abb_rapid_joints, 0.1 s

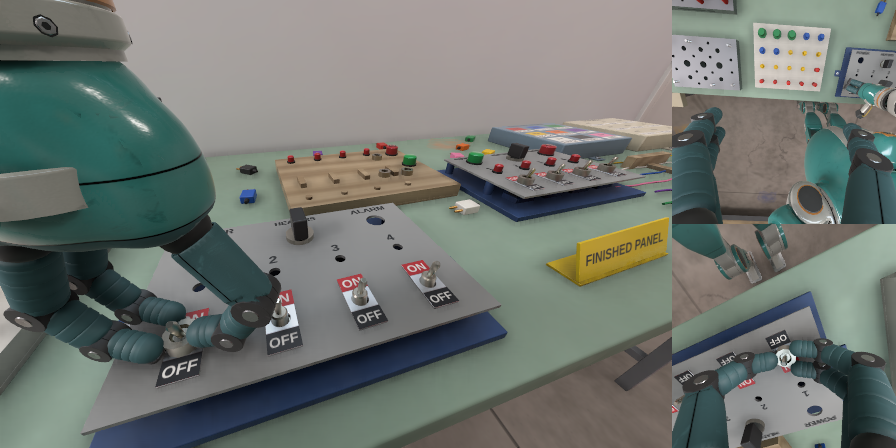R joints 90 26 -75 115 81 -90 38, 305 37 38, 1 0 -100, 37 93 0, 11, tips 0 -15 129, 12 13 131, -12 14 131. L joints 16 138 24 103 -37 99 -59, 306 315 391, 0 0 -100, 0 -100 0, 126, tips 0 75 145, 12 -74 147, -12 -74 147. Torso joints 472. Base. Head -18 33. Camera 193 -27 183, 80 -26 -55, -30 -95 0
T_ROB_R: MoveAbsJ [90.5,26.5,-75.1,115.0,80.9,-90.3,38.2], vmax, fine, tool0;
T_ROB_R: g_MoveTo 11.0;
T_ROB_R: Set_thumb [0.0,-14.6,129.1];
T_ROB_R: Set_index [11.5,13.3,130.9];
T_ROB_R: Set_middle [-11.5,13.7,130.8];
T_ROB_L: MoveAbsJ [15.5,137.6,24.2,103.1,-36.9,99.2,-58.6], vmax, fine, tool0;
T_ROB_L: g_MoveTo 126.1;
T_ROB_L: Set_thumb [0.0,75.1,145.4];
T_ROB_L: Set_index [11.5,-74.1,146.5];
T_ROB_L: Set_middle [-11.5,-74.1,146.5];
Set_torso [471.5];
Set_base [0.0,0.0,0.0];
Set_head [-17.7,33.0];

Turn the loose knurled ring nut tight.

T_ROB_R: MoveAbsJ [88.6,25.9,-73.3,115.3,79.5,-92.3,68.0], vmax, fine, tool0;
T_ROB_R: g_MoveTo 0.0;
T_ROB_R: Set_thumb [0.0,-10.3,127.1];
T_ROB_R: Set_index [11.5,9.4,128.7];
T_ROB_R: Set_middle [-11.5,9.4,128.5];
Set_head [-17.7,32.9];
